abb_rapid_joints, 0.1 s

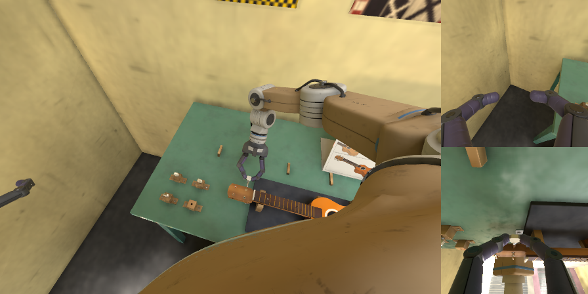R joints 59 29 -85 41 -84 17 -128, 304 -281 50, -42 39 -82, -70 -72 2, 14, tips 0 -16 146, 0 15 146. L joints 1 52 -2 126 -38 -37 162, 472 323 288, 85 -23 -47, -26 -96 0, 47, tips 0 32 130, 0 -31 131. Torso joints 678. Base. Head -28 54. Camera 79 -34 686, 51 -28 -81, -47 -88 0
T_ROB_R: MoveAbsJ [58.9,28.6,-84.7,41.2,-84.5,17.5,-128.0], vmax, fine, tool0;
T_ROB_R: g_MoveTo 14.4;
T_ROB_R: Set_thumb [0.0,-15.6,145.6];
T_ROB_R: Set_index [0.0,15.4,145.9];
T_ROB_L: MoveAbsJ [0.5,51.9,-1.8,126.5,-38.2,-37.2,161.6], vmax, fine, tool0;
T_ROB_L: g_MoveTo 47.0;
T_ROB_L: Set_thumb [0.0,32.1,130.1];
T_ROB_L: Set_index [0.0,-31.5,130.7];
Set_torso [678.3];
Set_base [0.0,0.0,0.0];
Set_head [-28.1,54.2];

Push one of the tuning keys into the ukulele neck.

T_ROB_R: MoveAbsJ [58.7,28.9,-84.2,42.2,-84.4,17.0,-127.4], vmax, fine, tool0;
T_ROB_R: g_MoveTo 0.0;
T_ROB_R: Set_thumb [0.0,-3.4,140.1];
T_ROB_R: Set_index [0.0,-1.6,138.7];
T_ROB_L: g_MoveTo 47.4;
T_ROB_L: Set_thumb [0.0,32.7,131.0];
T_ROB_L: Set_index [0.0,-31.8,130.6];
